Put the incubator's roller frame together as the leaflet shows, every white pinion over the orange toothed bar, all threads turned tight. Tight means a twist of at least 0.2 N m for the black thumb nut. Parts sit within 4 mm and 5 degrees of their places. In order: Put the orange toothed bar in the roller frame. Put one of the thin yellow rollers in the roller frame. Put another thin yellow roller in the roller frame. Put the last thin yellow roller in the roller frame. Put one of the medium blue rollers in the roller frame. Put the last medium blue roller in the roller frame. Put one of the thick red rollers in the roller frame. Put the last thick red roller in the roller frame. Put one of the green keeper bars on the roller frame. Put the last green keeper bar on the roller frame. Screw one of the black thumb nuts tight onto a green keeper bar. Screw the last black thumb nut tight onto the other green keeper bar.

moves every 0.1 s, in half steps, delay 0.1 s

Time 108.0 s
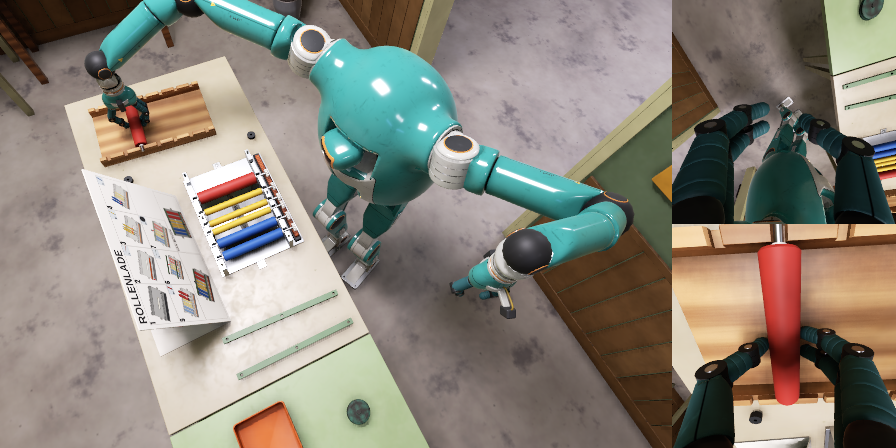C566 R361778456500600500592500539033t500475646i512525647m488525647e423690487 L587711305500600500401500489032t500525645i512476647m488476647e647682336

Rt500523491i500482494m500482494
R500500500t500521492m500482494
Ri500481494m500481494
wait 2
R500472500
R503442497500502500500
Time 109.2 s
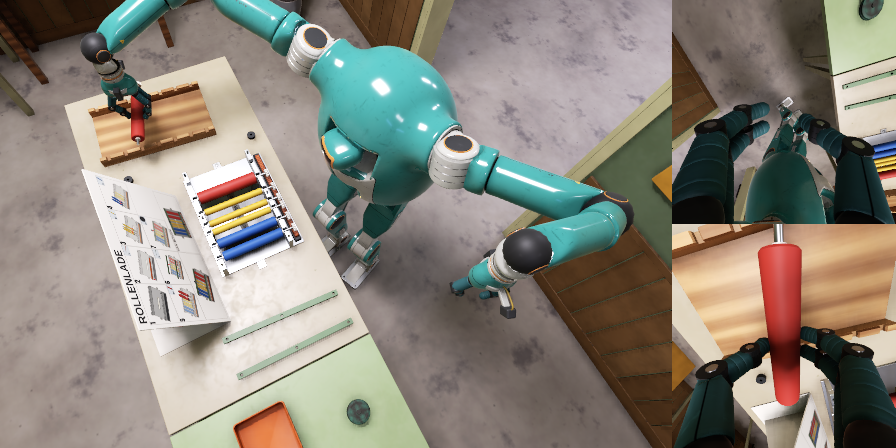C566 R373759449505600497599496515029t500477645i512524647m488524647e428683494 L587711305500600500401500489032t500525645i512476647m488476647e647682336

R616500429493570480500
R616500431493570480500
R616504431493568480500
R616500429491568479500
R616500429491570479500
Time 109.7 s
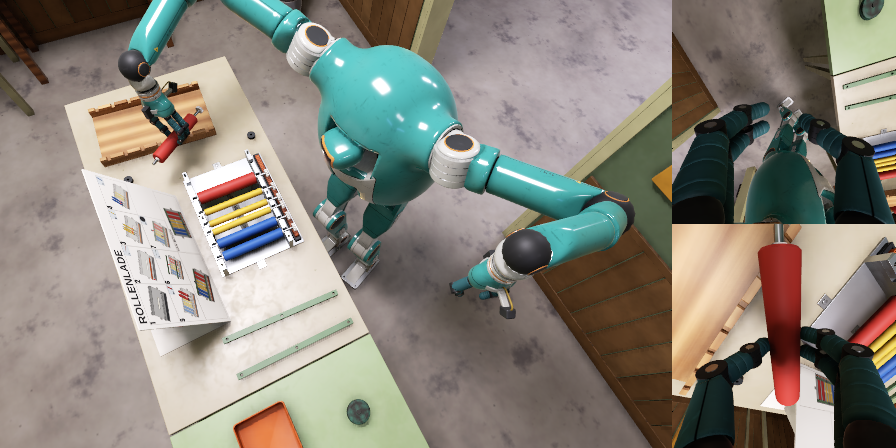C566 R404760430515597483587479455029t500477645i512524647m488524647e432681501 L587711305500600500401500489032t500525645i512476647m488476647e647681336

R615502433491570481500
R610506435492566482500
R587526448494552484500
R558548466496534490500
R528552484496516494500e489500476
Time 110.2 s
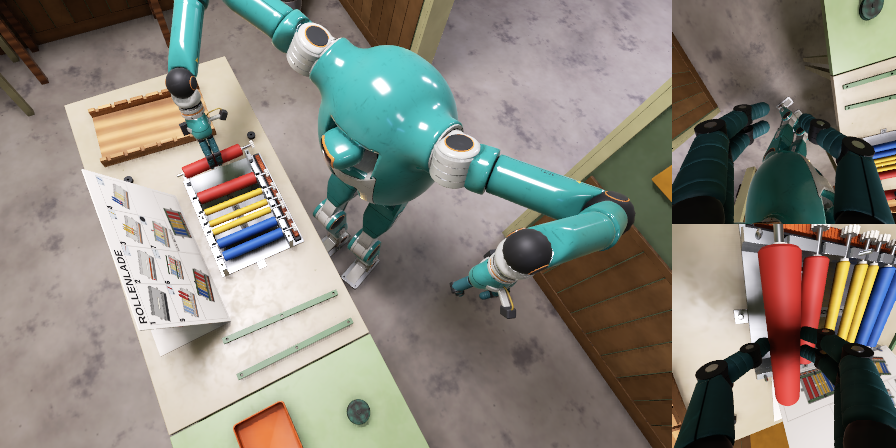C566 R431763413515593468547465419029t500477645i512524647m488524647e432682502 L587711305500600500401500489032t500525645i512476647m488476647e648681336

R509542495497506497500
R501524498
hold
hold
hold
R499502502
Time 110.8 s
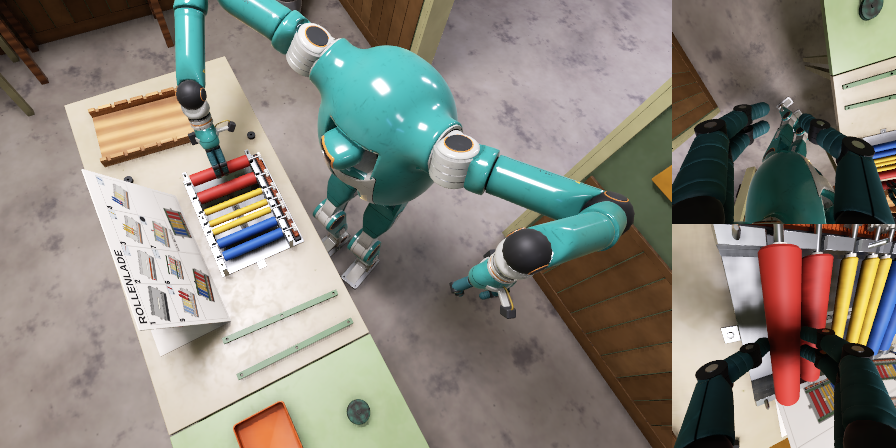C566 R433771412516593466542462417029t500477645i512524647m488524647e430682498 L587711305500600500401500489032t500525645i512476647m488476647e647682336

R499506502
R500510500
R500512500
R500512500
R500510500
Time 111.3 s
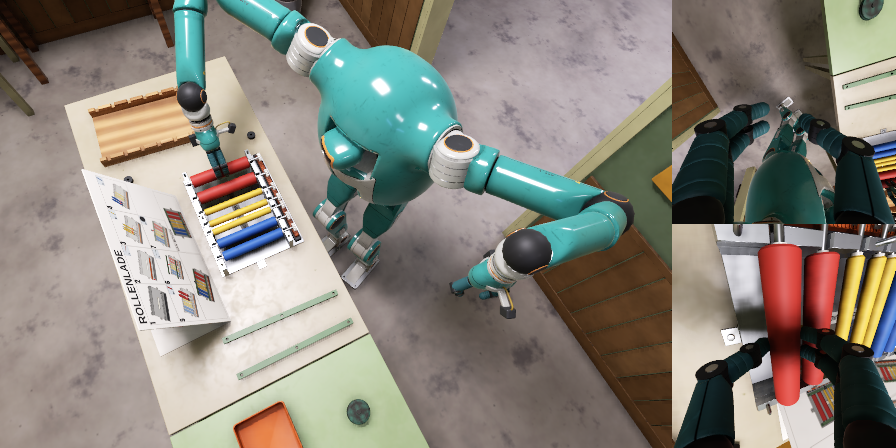C566 R433773412516593466542462417029t500477645i512524647m488524647e430682497 L587711305500600500401500489032t500525645i512476647m488476647e647682336

R500510500
R500512500
R500510500
hold
hold
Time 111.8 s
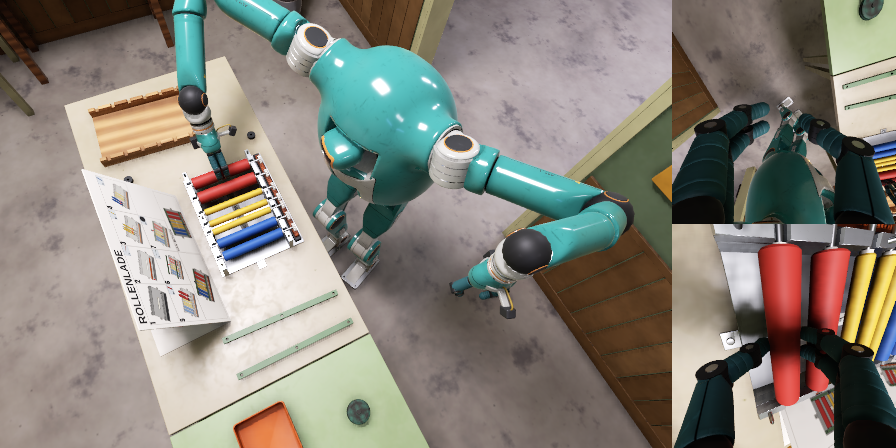C566 R433776412516593466542462417029t500477645i512524647m488524647e429683496 L587711305500600500401500489032t500525645i512476647m488476647e647682336

hold
Rt500512496i500490497m500489497
Rt500501500i500499500m500499500
Rt500499500i500501500m500501500
Rt500498500i500503500m500503500
Rt500497500i500503500m500503500
hold
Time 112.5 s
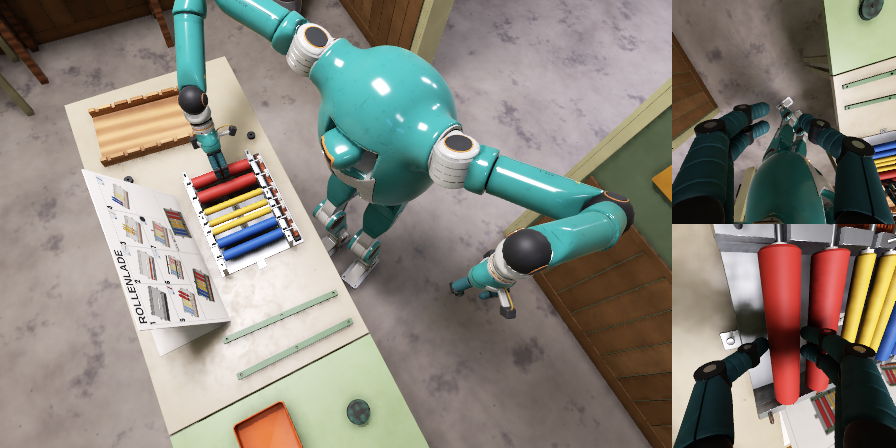C566 R433776412516593466542462417035t500474646i512526647m488526647e429683496 L587711305500600500401500489032t500525645i512476647m488476647e647682336

hold
hold
Rt500499500
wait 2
R497482507
R492460514
R489440521
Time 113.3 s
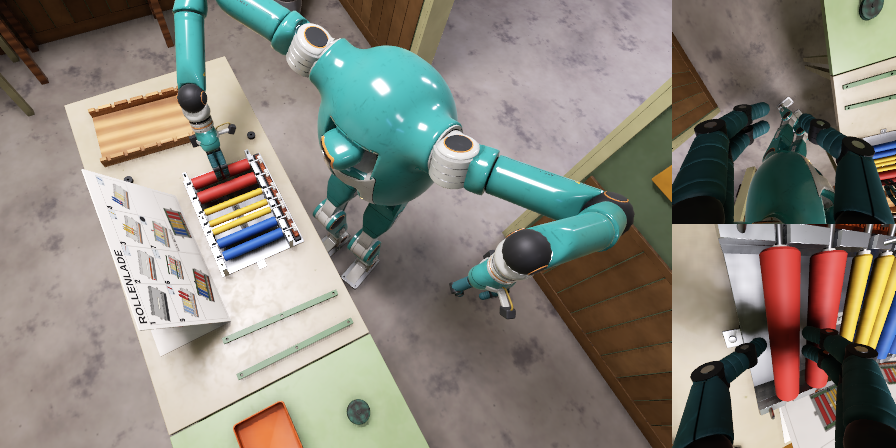C566 R432773413516593466542462417039t500472646i512528647m488528647e429683497 L587711305500600500401500489032t500525645i512476647m488476647e647682336

R490434524
R491446520
R495464513
R496484505
R497494501
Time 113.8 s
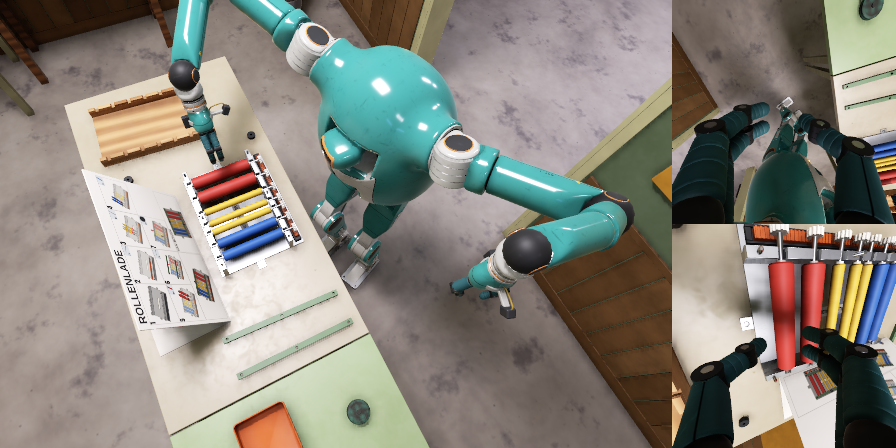C566 R430760418516593466542462417039t500472646i512528647m488528647e436683507 L587711305500600500401500489032t500525645i512476647m488476647e647682336

R500500500
hold
hold
B500502500
B500506500
B500510500
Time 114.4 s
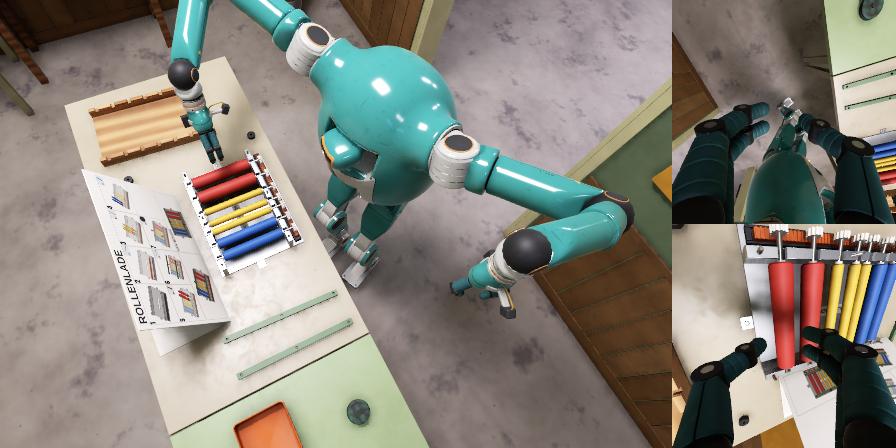C566 R430760418516593466542462417039t500472646i512528647m488528647e436683507 L587711305500600500401500489032t500525645i512476647m488476647e648682336

B499514500
B499518500
B499522500
B499526500
B499529500
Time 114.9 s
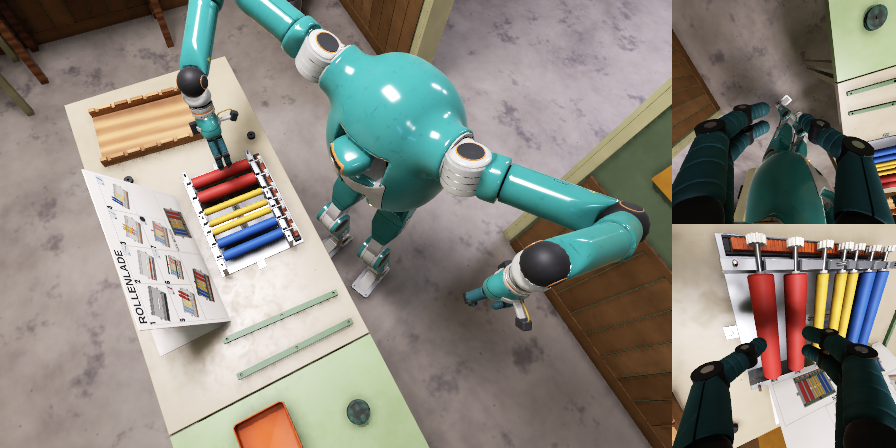C566 R437760412516593466542462417039t500472646i512528647m488528647e442683502 L594711299500600500401500489032t500525645i512476647m488476647e654682330

B499531499
B499533499
B499536500
B499537500
B499538500
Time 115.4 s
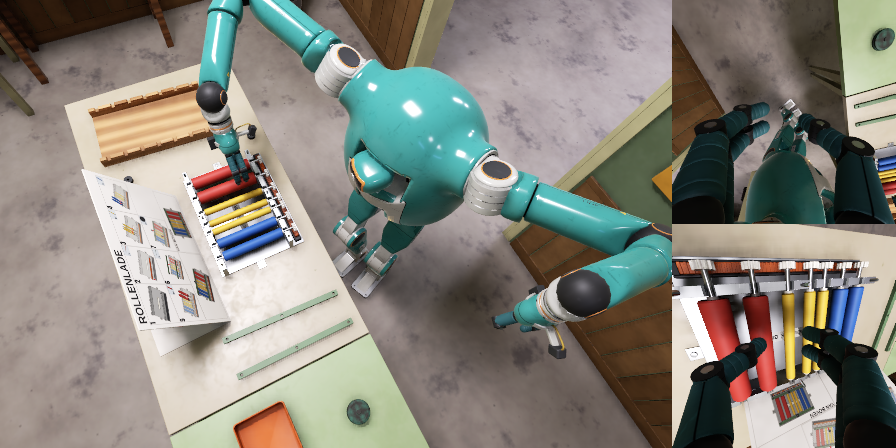C566 R451760400516593466542462417039t500472646i512528647m488528647e455683491 L607711287500600500401500490032t500525645i512476647m488476647e667682319

B499538500
B498538500
B498538499
B499538499
B499536500
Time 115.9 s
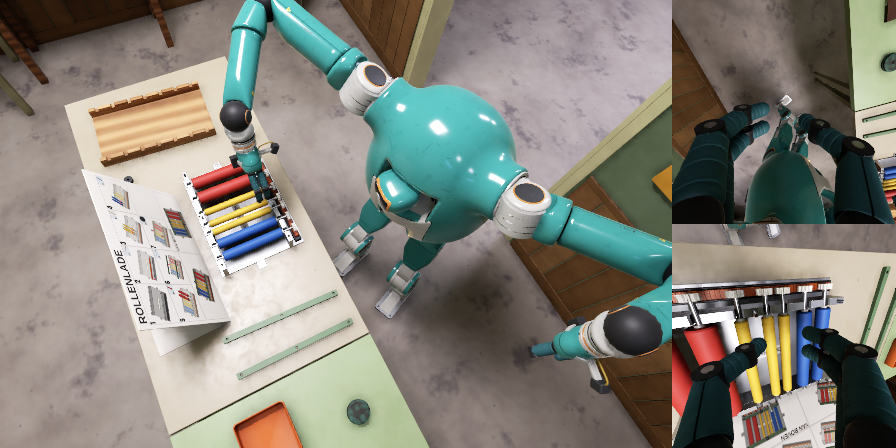C566 R466760386516593466542463417039t500472646i512528647m488528647e471683477 L622711273500600500401500490032t500525645i512476647m488476647e682682305

B499534500
B499532500
B499530499
B499527500
B499523500
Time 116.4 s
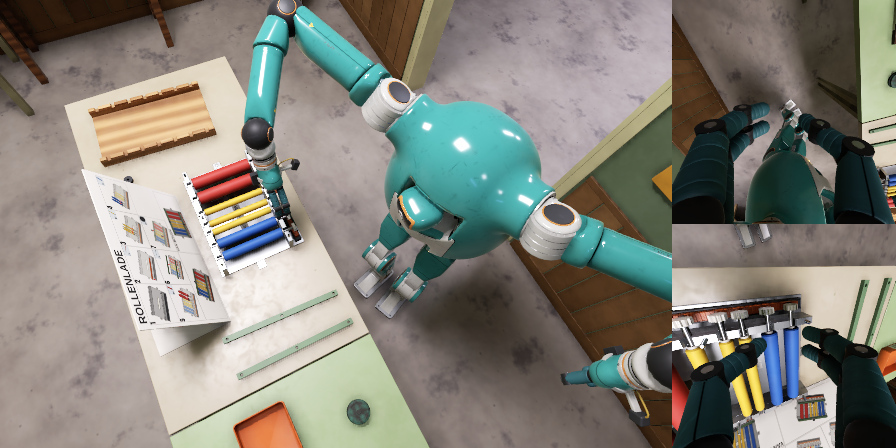C566 R479760375516593466542463417039t500472646i512528647m488528647e484683465 L635711262500600500401500490032t500525645i512476647m488476647e695682293

B499519500
B500515499
B500512500
B500508500
hold
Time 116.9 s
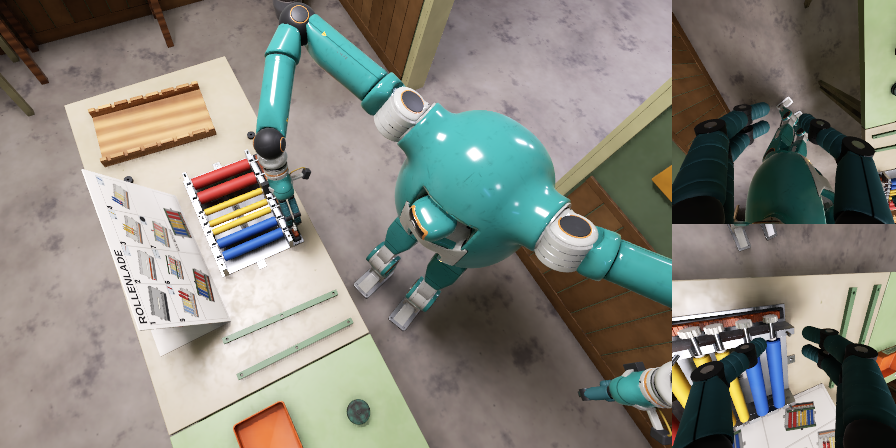C566 R486760369516593466542463417039t500472646i512528647m488528647e492683459 L642711256500600500401500490032t500525645i512476647m488476647e702682286

hold
hold
hold
hold
R501500481501482503500t500504500i500496500m500495500
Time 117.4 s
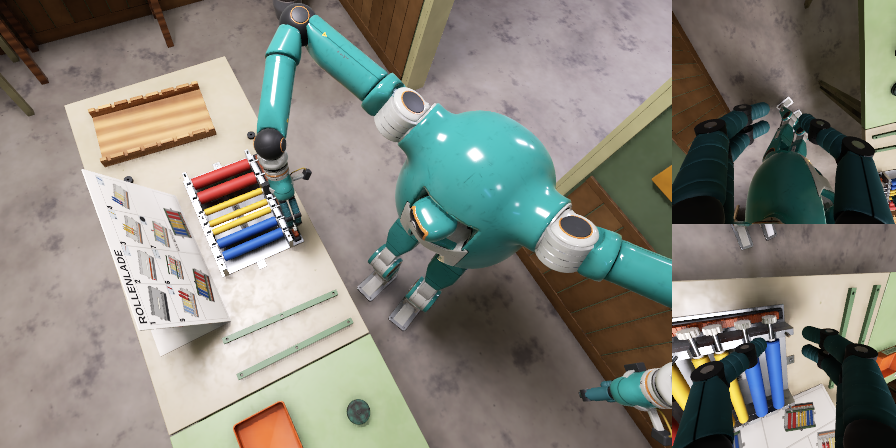C566 R486760369516593466542463417039t500472646i512528647m488528647e492683458 L642711256500600500401500490032t500525645i512476647m488476647e703682286

R503500462502460505500t500505500i500494500m500494500
R503500441503436508500t500505500m500494500
R504498424504420510500t500502500i500498500m500498500
R507498416504412510500t500506498i500495498m500494498
R508500414504410512500t500503500i500497500m500497500e467486367
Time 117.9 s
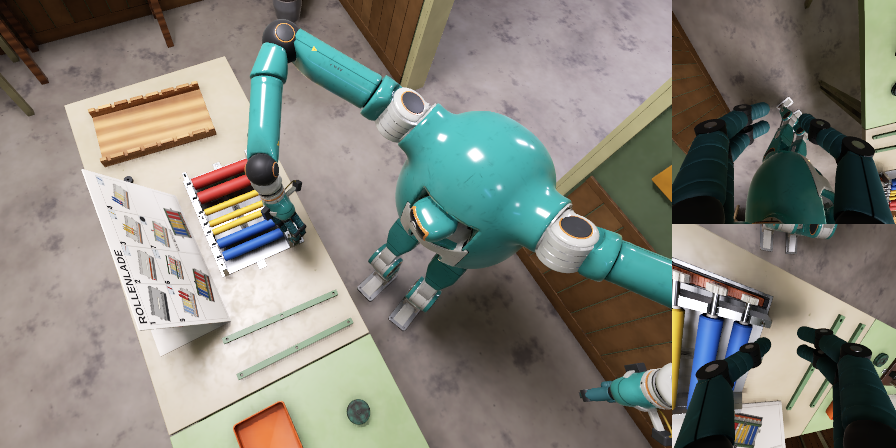C566 R487759355524595479579469448028t500477646i512523647m488522647e483679441 L642711255500600500401500490032t500525645i512476647m488476647e703682286

R508500414502410512500t500507498i500494498m500494498
R507498416502410512500t500513496i500490497m500489497
R509500417502410512500t500499500i500500501m500501500
R510500415499410513500t500495502i500503502
R510500415495410511500i500505502e514510393
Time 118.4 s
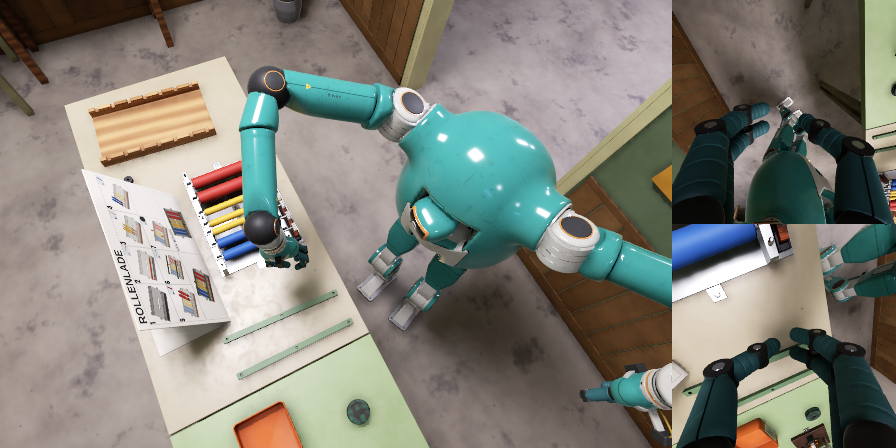C566 R489760333522598502594478525013t500485643i512516646m488515645e478679406 L642711255500600500401500490032t500525645i512476647m488476647e703681286

R509498417494410508500e519510402
R509498417491408507500e524512412
R509500417489408506500
R509498417488410508500
R510504420489410506500
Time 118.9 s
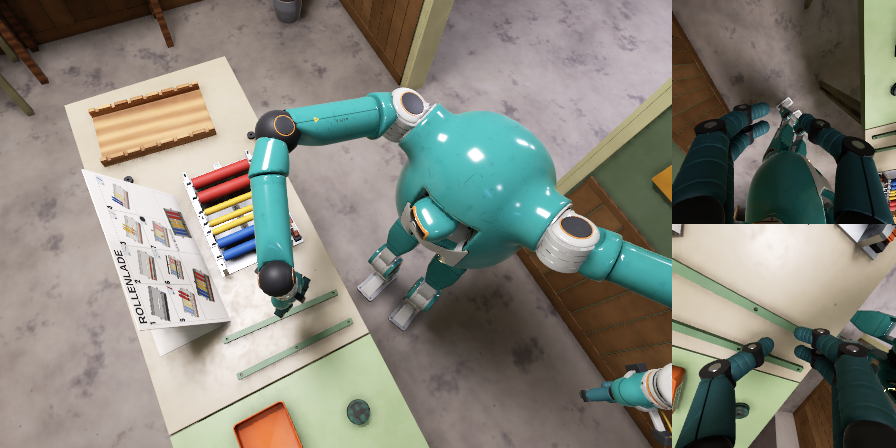C566 R491759310509599508545488589022t500480645i512519647m488519646e483683380 L642711255500600500401500490032t500525645i512476647m488476647e703681286

R508502419488410504500
R508502419488412504500
R508520425487418505500
R507542438490430504500
R503558462493456501500
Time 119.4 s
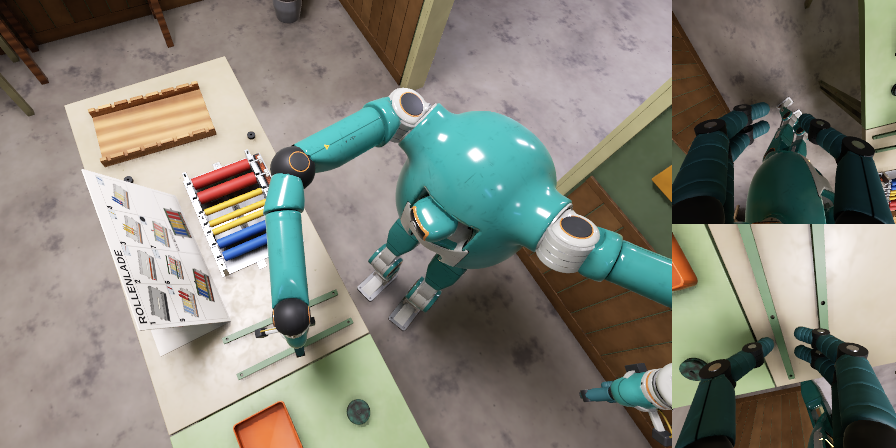C566 R494762289501600502468498595022t500480645i512519647m488519646e491690363 L642711255500600500401500490032t500525645i512476647m488476647e703681286

R500564485496482500500
R499558497497496501500
R500544500
R500524500
hold
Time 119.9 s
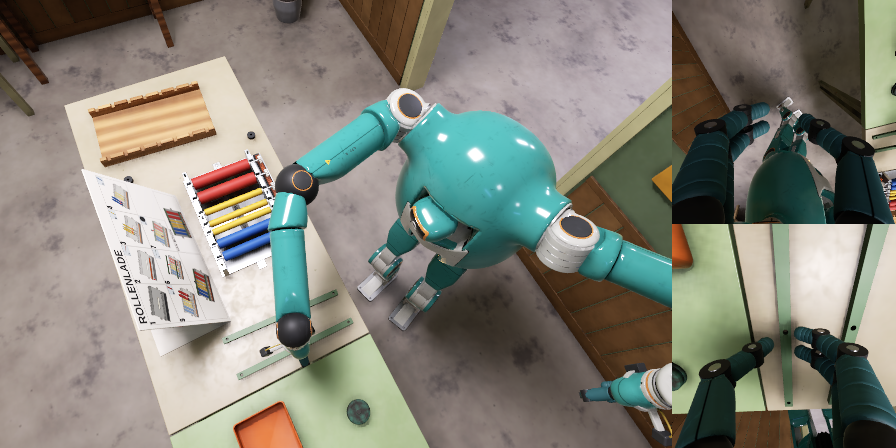C566 R494777286500600500456500590022t500480645i512519647m488519646e493699359 L642711255500600500401500490032t500525645i512476647m488476647e703681286

R500500500
hold
R500502500
R500516500
R499532502
R499536502
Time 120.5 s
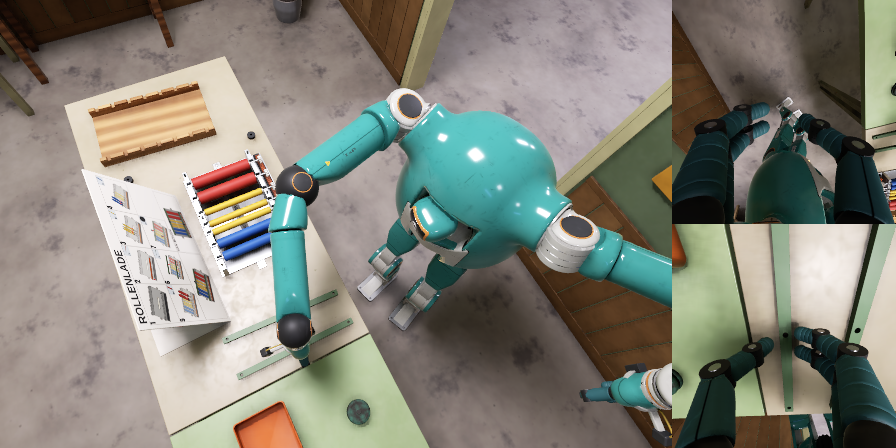C566 R494779286500600500456500590022t500480645i512519647m488519646e493701359 L642711255500600500401500490032t500525645i512476647m488476647e703681286

R498528499
R499514497
R500506500
hold
hold
hold
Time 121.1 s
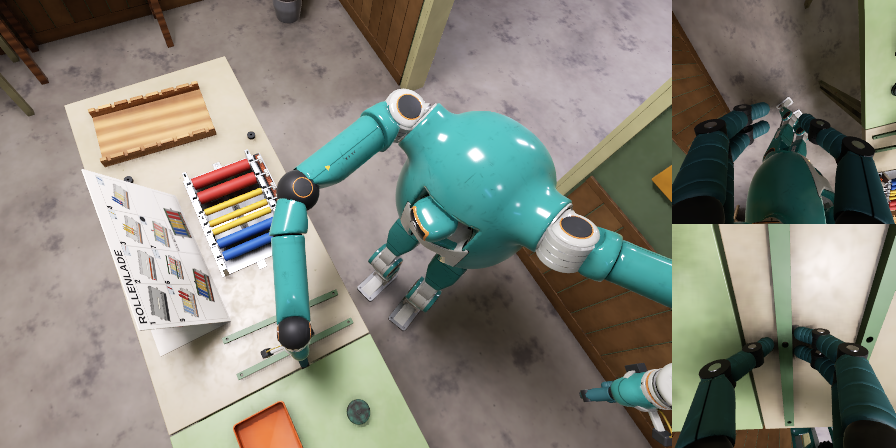C566 R493784286500600499456500590022t500480645i512519647m488519646e494704358 L642711255500600500401500490032t500525645i512476647m488476647e703681286

Rt500504500i500496500m500497500
Rt500505500i500495500m500496500
Rt500505500i500495500
Rt500505500i500495500m500496500
Rt500501500i500499500m500496500
Rm500499501
Rt500507497i500495498m500497498
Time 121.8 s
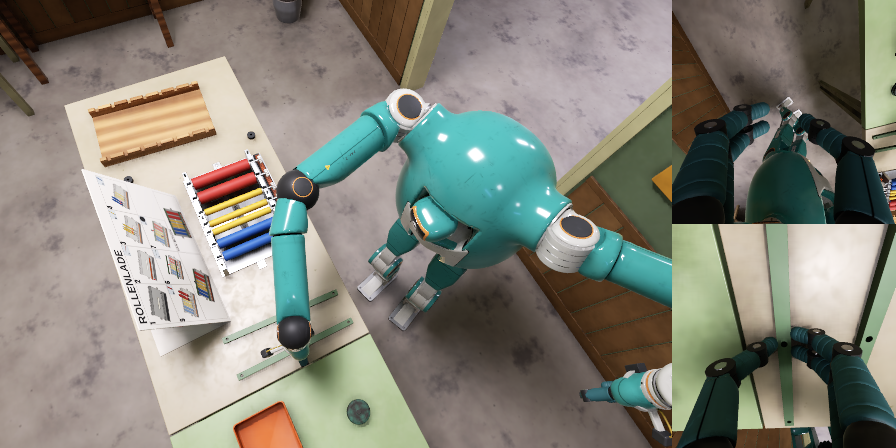C566 R493784286500600500456500590012t500485645i512515647m488515646e494704358 L642711255500600500401500490032t500525645i512476647m488476647e703681286

Rt500513495i500490497m500492497
Rt500517492i500487495m500488495
Rt500516493i500487495
hold
Ri500486495
hold
R500496500
R500474500
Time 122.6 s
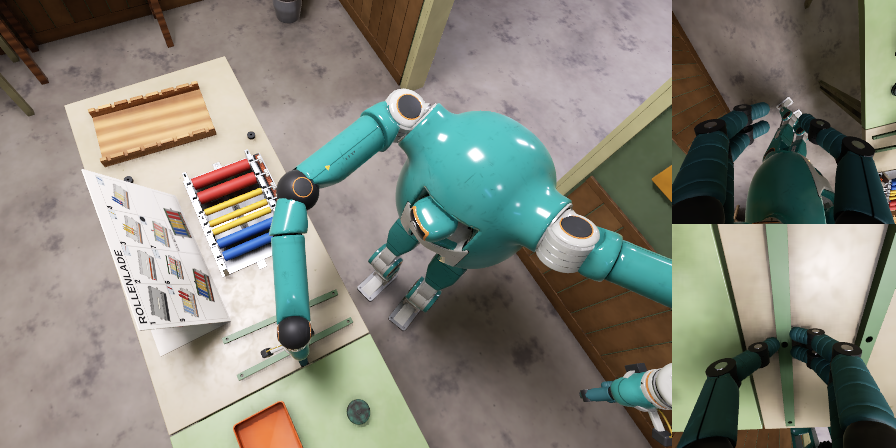C566 R493784286500600500456500590010t500487645i512514647m488514646e494704358 L642711255500600500401500490032t500525645i512476647m488476647e703681286

R500442500e498460506
R498408504500502500500e495440513
R497390518500506500500
R488412556500522500500
R477446597500540500500
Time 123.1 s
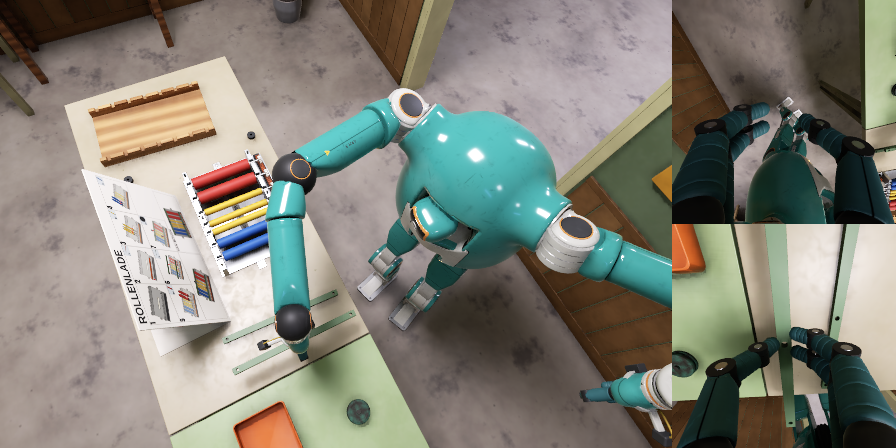C566 R493764289500600499459501591010t500487645i512514647m488515646e492693361 L642711255500600500401500490032t500525645i512476647m488476647e703682286

R470478624503550499500
R469492630501554498500
R470502628501554498500
R472502629503554499500e476476620
R471502631503554499500e486478622
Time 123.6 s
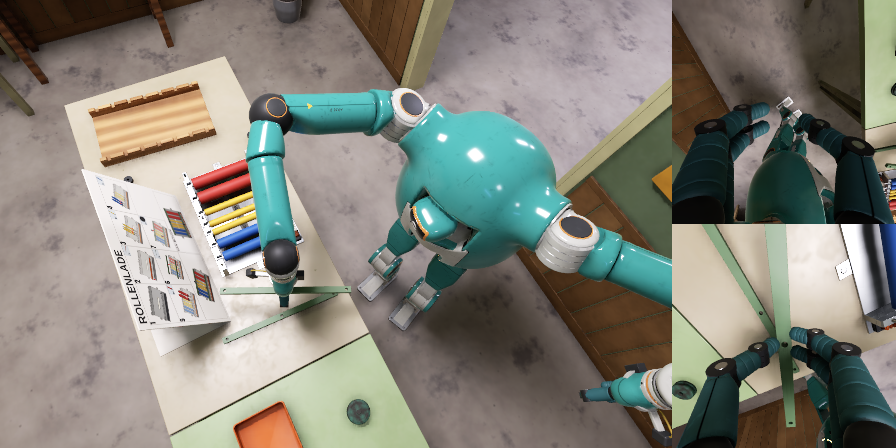C566 R485759321499600499505501600010t500487645i512514647m488514646e479683391 L642711255500600500401500490032t500525645i512476647m488476647e703682286

R469500630500554500500e494486623
R469502630501554498500e502494624
R472500629503552499500
R470498628502554501500
R471502627502554501500
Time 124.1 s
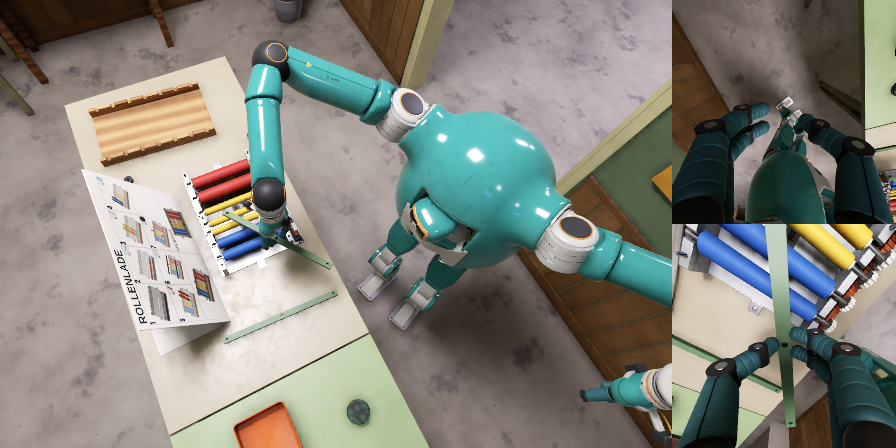C566 R477759356499600499552501585010t500487645i512514647m488515646e479679425 L642711255500600500401500490032t500525645i512476647m488476647e703682286

R471502627501552498500
R471502627501552498500
R475506617500550500500
R478514599502542501500
R485524561503524499500
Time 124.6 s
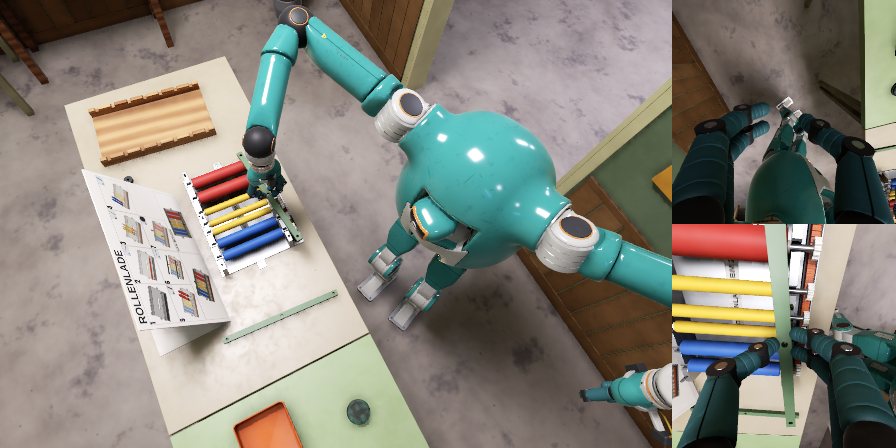C566 R470760389499600499586501551010t500487645i512514647m488514646e491682457 L642711256500600500401500490032t500525645i512476647m488476647e703682286

R493528523503510499500
R497520501500502500500
R501508498
hold
hold
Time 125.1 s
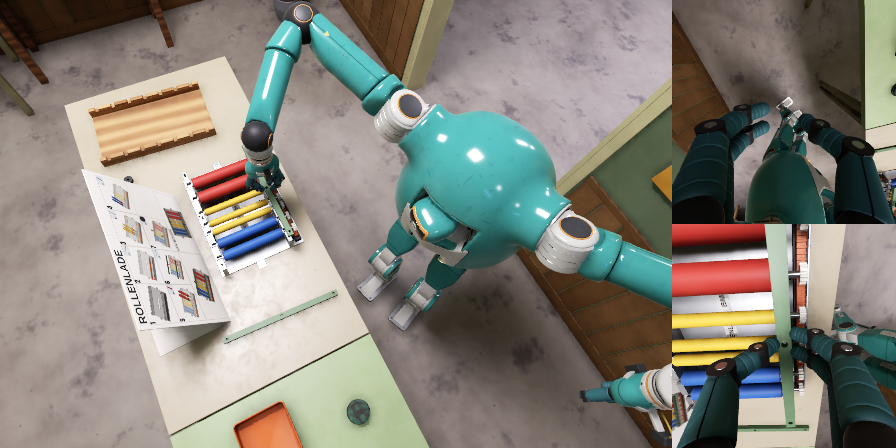C566 R468765395499600500589501545010t500487645i512514647m488514646e494683461 L642711255500600500401500490032t500525645i512476647m488476647e703682286

hold
R498504499502502501500
R498508499503502499500
R499510502503502499500t500514494m500487495
R500512500503502499500
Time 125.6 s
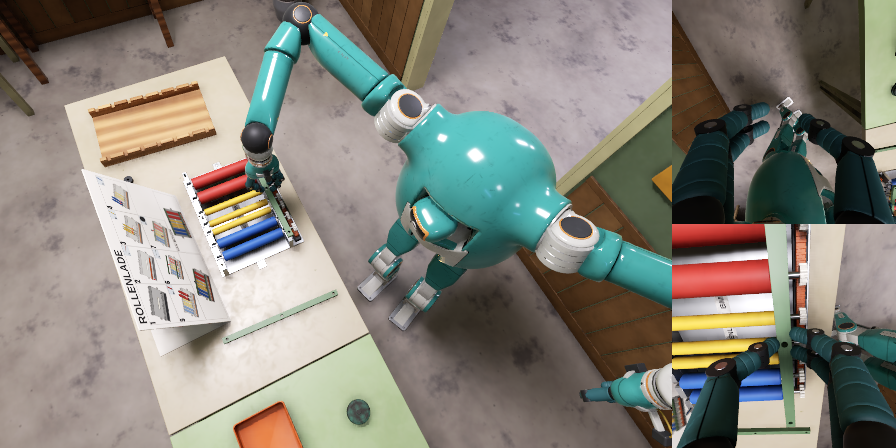C566 R468766395500600501590500544010t500487645i512514647m488514646e494683461 L642711255500600500401500490032t500525645i512476647m488476647e703682286

R502512501
R500512500
R500510500
R500510500
R500510500
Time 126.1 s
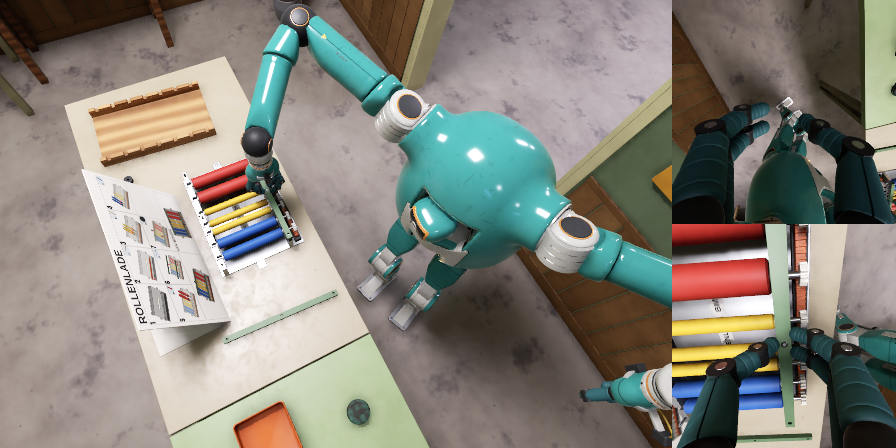C566 R468769395500600502590499543010t500486645i512514647m488514646e492684459 L642711255500600500401500490032t500525645i512476647m488476647e703682286

R500510500
R500506500
hold
hold
R500500500t500510496i500490496m500491497
Rt500503499i500497499m500497499
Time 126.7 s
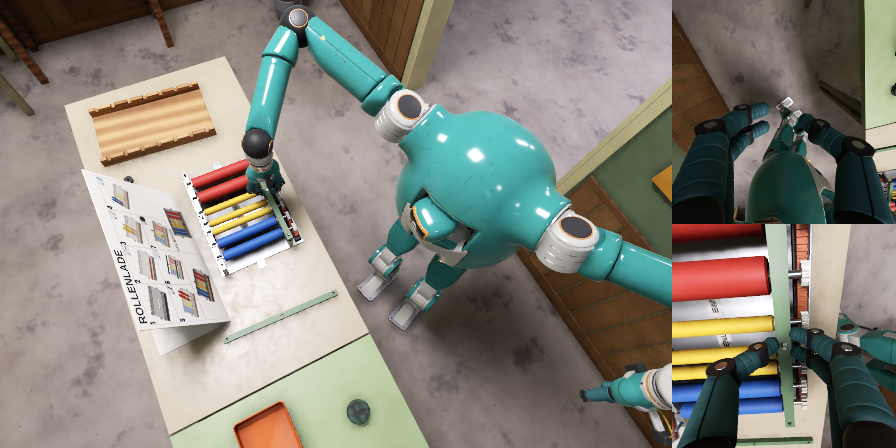C566 R468771395500600502590499543010t500486645i512514647m488514646e492684459 L642711255500600500401500490032t500525645i512476647m488476647e703682286

Rt500499500i500501500m500501500
Rt500498500i500503500m500502500
Rt500497500i500504500m500504500
hold
Rt500497500i500503500
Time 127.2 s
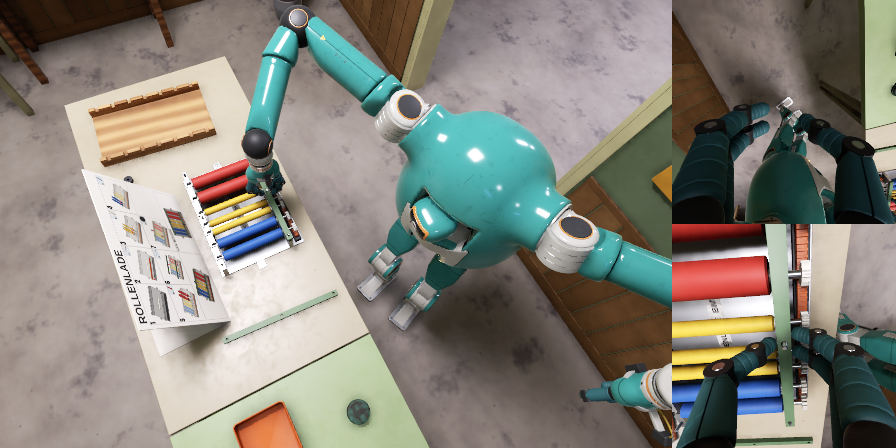C566 R468771395500600502590499543017t500483646i512517647m488517646e492684459 L642711255500600500401500490032t500525645i512476647m488476647e703682286

hold
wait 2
R500496500t500499500
R500474500m500501500
R501452492498496499500
R507446457498480499500
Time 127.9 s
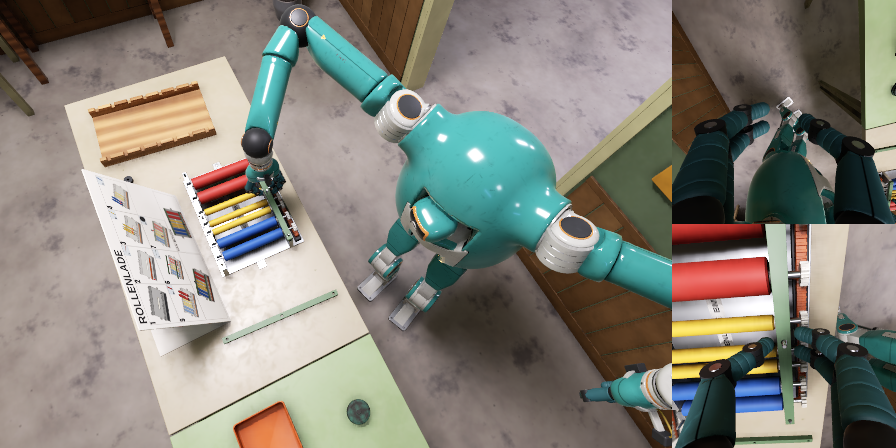C566 R468769395500600502590499543022t500480646i512519647m488519646e493684459 L642711255500600500401500490032t500525645i512476647m488476647e703682286

R512454418500460500500
R518474390500444500500e451484410
R519490378500438500500e450478392
R521496372500436500500
R522502375500436500500
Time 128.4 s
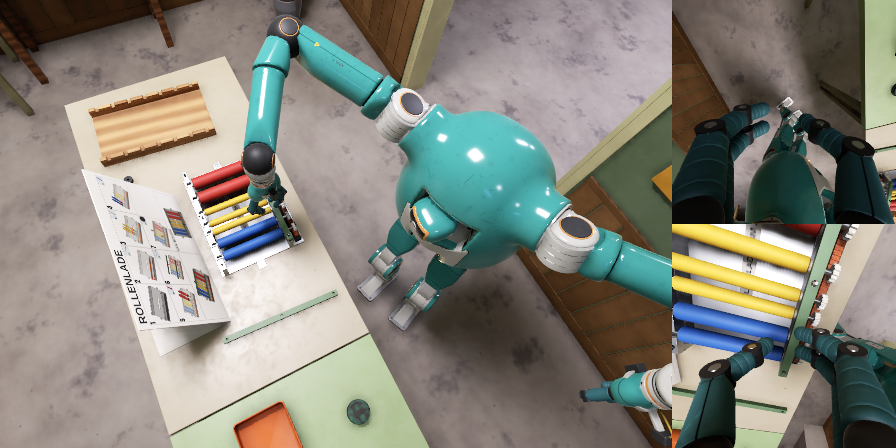C566 R472759373500600501567499574022t500480646i512519647m488520647e484680443 L642711255500600500401500490032t500525645i512476647m488476647e703682286

R523502373498436499500
R521500372498436499500
R519500371498434499500
R521500372498434499500e501508379
R520500374497436501500e510512383
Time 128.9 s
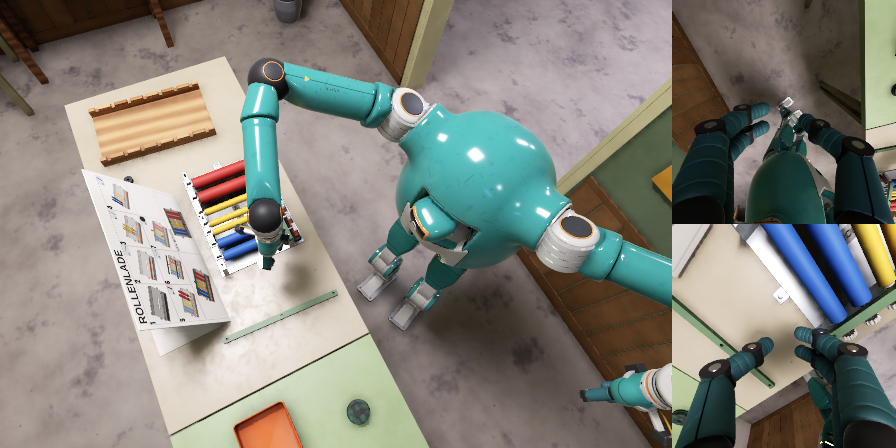C566 R478760338500600501513499599022t500480646i512519647m488520647e477681410 L642711255500600500401500490032t500525645i512476647m488476647e703681286

R519502378497438501500e517518386
R518518395497446501500
R514542419498458499500
R506558455498476499500
R501564483
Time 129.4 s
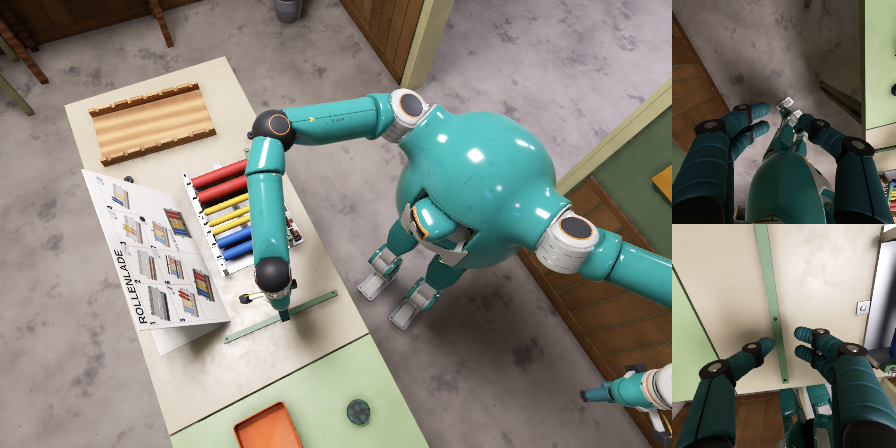C566 R483764309500600501462499593022t500480646i512519647m488520647e481687381 L642711255500600500401500490032t500525645i512476647m488476647e703682286

R499558497497498501500
R499544502
R500524500
R500508500
hold
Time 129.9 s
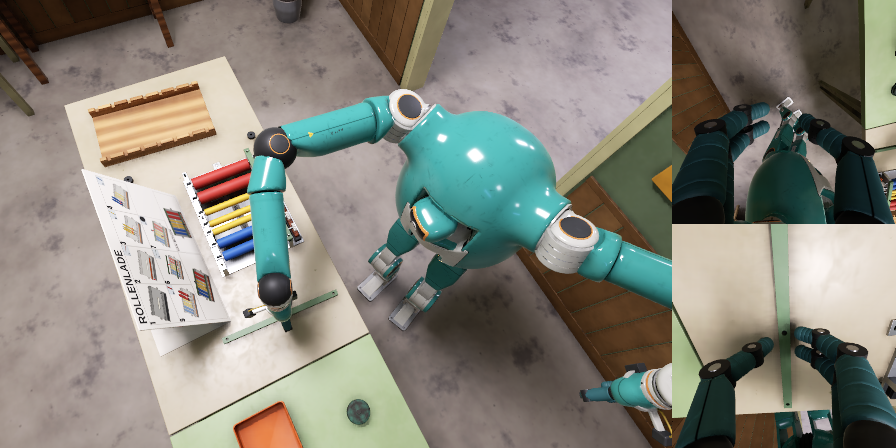C566 R483777307500600500458500591022t500480646i512519647m488520647e481695378 L642711255500600500401500490032t500525645i512476647m488476647e703682286

hold
R500516500
R500534500
R500538500
R500528500
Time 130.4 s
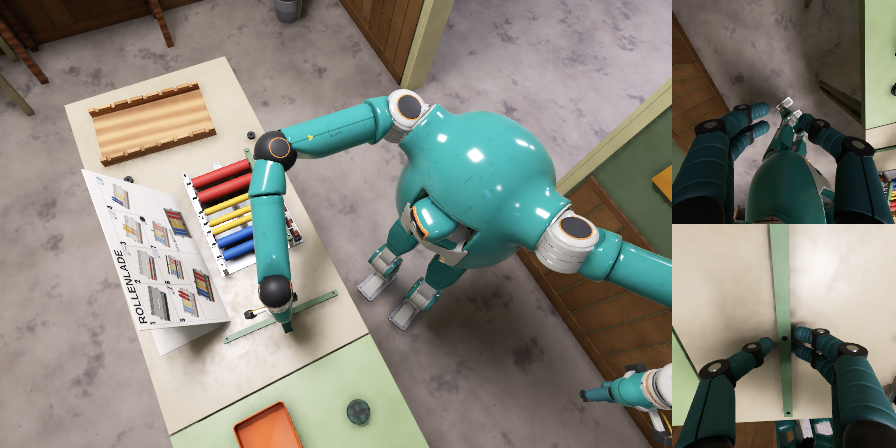C566 R483781307500600500458500591022t500480646i512519647m488520647e481696377 L642711255500600500401500490032t500525645i512476647m488476647e703682286

R499516502
hold
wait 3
Rt500504500i500496500m500496500
Rt500505500i500495500m500495500
Rt500505500i500495500
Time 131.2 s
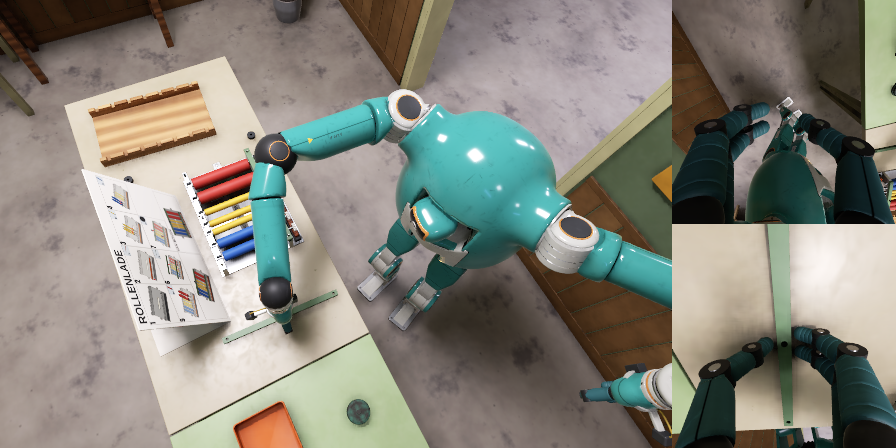C566 R483784307500600499458500591021t500480646i512519647m488519647e481699377 L642711255500600500401500490032t500525645i512476647m488476647e703682286

Rt500505500i500495500m500495500
Rt500505500i500495500m500495500
Rt500501500i500499500m500499500
Rt500507497i500495498m500496498
Rt500513494i500490496m500491496
Rt500517492i500487494m500488495
hold
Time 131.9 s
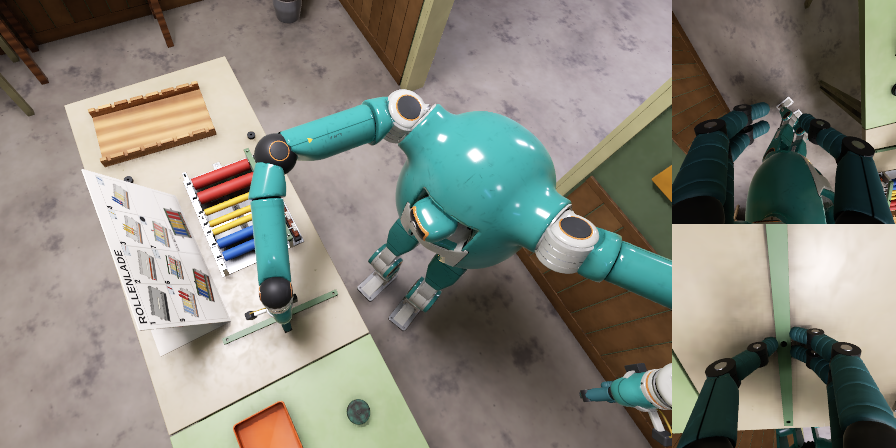C566 R483784307500600499458501591011t500485646i512514647m488514647e481699377 L642711255500600500401500490032t500525645i512476647m488476647e703682286

Ri500487495m500488495
hold
hold
R501472498
R500442500
R501404503e502444516
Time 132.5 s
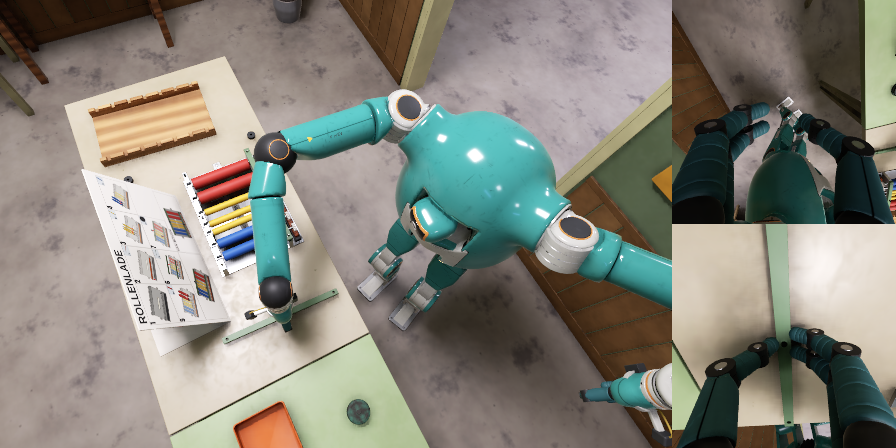C566 R483780307500600499458500591010t500486645i512514647m488514646e481698377 L642711255500600500401500490032t500525645i512476647m488476647e703682286

R508390516e502434527
R523412555500502500500
R531450596503506499500
R504480614503524499500
R463492615500544500500
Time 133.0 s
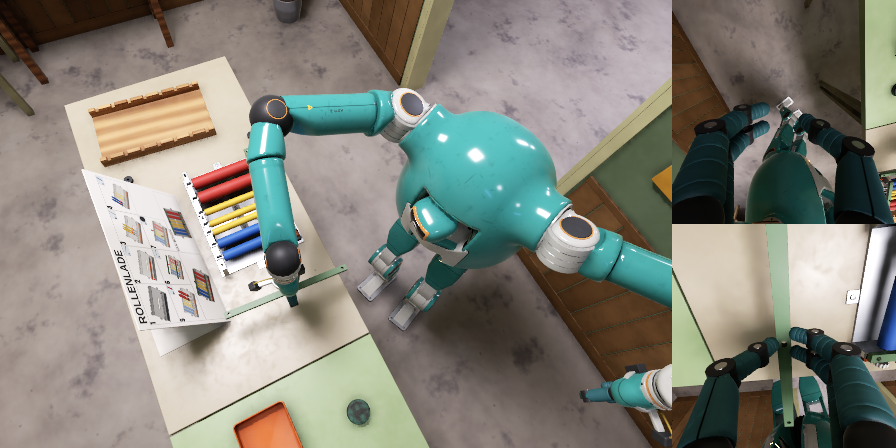C566 R487760321499600500462500592010t500486645i512513647m488514646e479683390 L642711255500600500401500490032t500525645i512476647m488476647e703682286

R425500601500560500500
R403500587501570498500e497496585
R391502578501574498500e502496568
R390500575500574500500e501506559
R390500575502572501500e501510548
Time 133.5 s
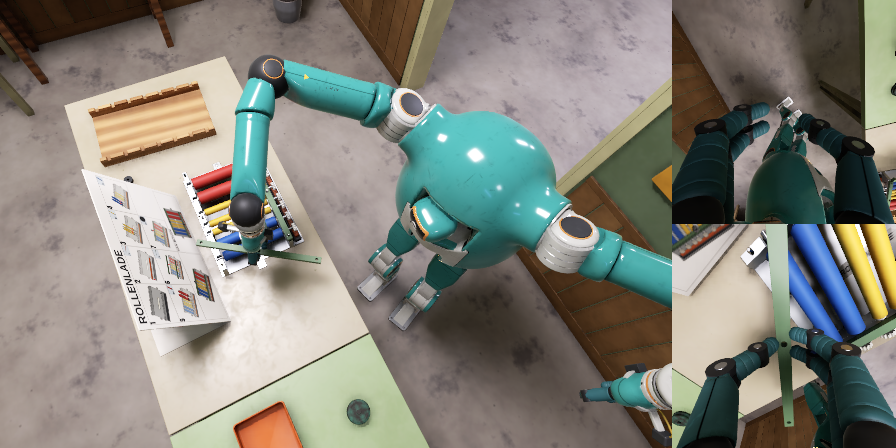C566 R464759346500600499521501598010t500486645i512513647m488514646e477681416 L642711255500600500401500490032t500525645i512476647m488476647e703682286

R390500577502572501500e503508540
R391498574499572502500e503504529
R390502575500572500500
R397504570502566501500
R410510560501558503500
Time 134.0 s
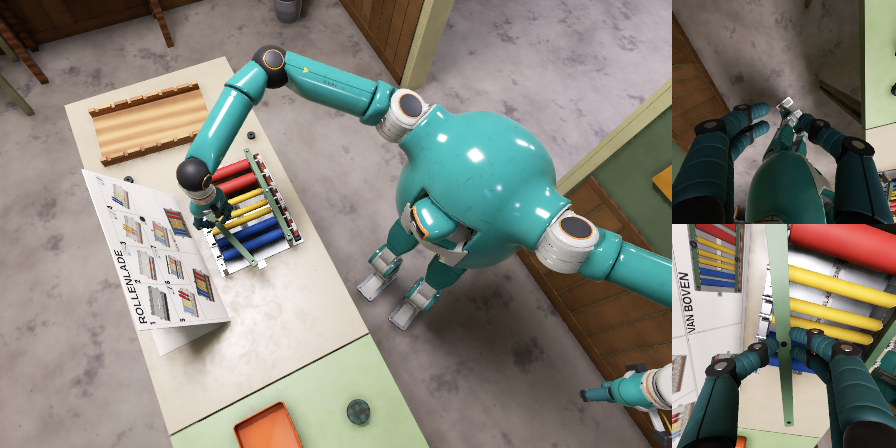C566 R435760366500600500577500564010t500486645i512513647m488514646e478683426 L642711255500600500401500490032t500525645i512476647m488476647e703682286

R446522536501536503500
R479528515
R495520502500502500500
hold
R501500498499500502500
